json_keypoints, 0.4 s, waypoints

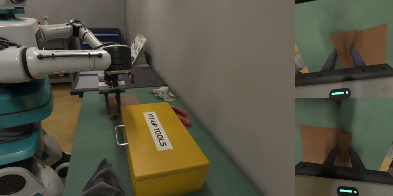R 404 17 15, 0 0 -100, -98 21 0, 44. L 432 160 16, 0 0 -100, 98 -21 0, 49. Base. Camera 215 -765 511, 40 79 -46, 90 -43 3
{"right": {"points": [404.4, 17.7, 135.3, 435.0, 10.9, 15.2, 372.7, 24.0, 15.5]}, "left": {"points": [431.9, 159.6, 135.7, 465.7, 153.0, 15.7, 398.5, 167.3, 15.7]}, "base": [0.0, 0.0, 0.000]}

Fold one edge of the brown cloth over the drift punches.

{"right": {"points": [406.1, 17.1, 135.0, 434.2, 11.0, 14.8, 375.9, 23.3, 15.3]}, "left": {"points": [432.1, 159.7, 135.6, 462.4, 153.7, 15.3, 400.0, 166.9, 15.8]}}
